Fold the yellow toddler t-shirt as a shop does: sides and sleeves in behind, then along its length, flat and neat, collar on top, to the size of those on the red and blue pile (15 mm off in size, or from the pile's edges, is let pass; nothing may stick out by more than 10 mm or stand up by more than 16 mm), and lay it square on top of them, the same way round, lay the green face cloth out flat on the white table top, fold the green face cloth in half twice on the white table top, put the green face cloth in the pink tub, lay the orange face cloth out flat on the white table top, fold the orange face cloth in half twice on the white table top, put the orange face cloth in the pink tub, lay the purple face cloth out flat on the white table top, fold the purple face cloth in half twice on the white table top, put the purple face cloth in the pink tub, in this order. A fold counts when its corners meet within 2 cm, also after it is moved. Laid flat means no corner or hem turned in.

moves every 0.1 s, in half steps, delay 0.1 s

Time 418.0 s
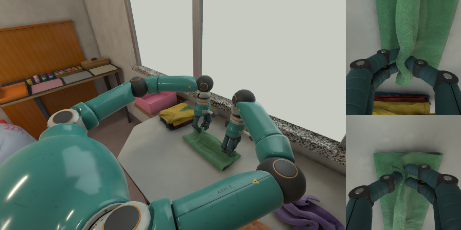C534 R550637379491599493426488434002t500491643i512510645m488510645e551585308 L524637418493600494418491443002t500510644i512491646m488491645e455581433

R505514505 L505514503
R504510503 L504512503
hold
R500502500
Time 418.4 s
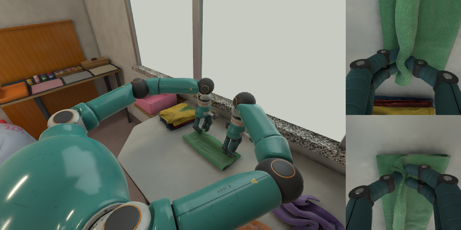C534 R552640380491599493426489434002t500491643i512510645m488510645e551586309 L525640419493600494418491443002t500510644i512491646m488491645e456583432

hold
hold
R500494500 L496494497
R498488500 L493488495
R494484499 L489484494e495482505
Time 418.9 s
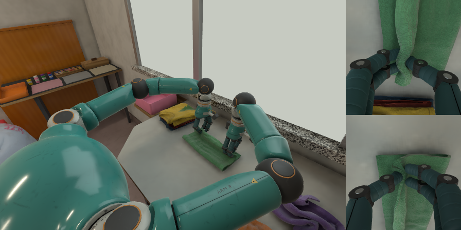C534 R552639380491599493426489434002t500491643i512510645m488510645e551586309 L525639419493600494418491443002t500510644i512491646m488491645e455583433

R495484497 L489484494e495484505
R495482497 L487484493
R493482495 L487484491
R491480494 L487482491
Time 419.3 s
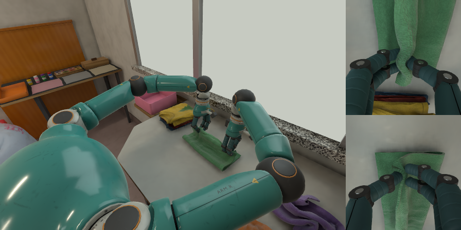C534 R550636380491599493426489434002t500491643i512510645m488510645e551585309 L523636418494600494418491443002t500510644i512491646m488491645e453580434

R491480494 L486480489
R489480492 L484478489
R488478489 L484478489
R486476487 L484476487
